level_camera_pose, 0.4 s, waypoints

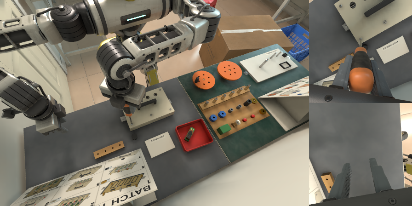R -308 538 191, 0 100 0, -40 0 91, 32. L -68 444 222, 0 100 -1, 94 0 -34, 29. Base. Camera 1451, 4 88 48, 100 -5 0
R423635298500600500460500591032 L483611306500600499594500466029 B500500500

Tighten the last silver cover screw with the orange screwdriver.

R423635298500600500460500592032 L483611306500600500598500520001
